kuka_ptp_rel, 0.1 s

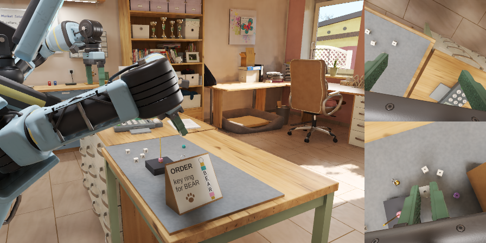R joints 150 47 -107 113 81 -82 -100, 555 -244 173, 48 -14 -87, -26 -97 1, 15. L joints 161 38 -98 95 -56 104 -121, 458 196 307, 0 0 -100, 0 100 0, 110. Torso joints 371. Base. Camera -3 -913 425, 62 74 -25, 77 -64 -1

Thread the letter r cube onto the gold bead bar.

R: PTP_REL {A1 0.54, A2 -2.69, A3 -0.28, A4 1.07, A5 0.42, A6 0.30, A7 2.80}
R: GRIP(9.6)
L: PTP_REL {A1 0.14, A2 -0.01, A3 0.06, A4 -0.09, A5 0.06, A6 0.12, A7 -0.02}
SET_torso({t1 -1.0})
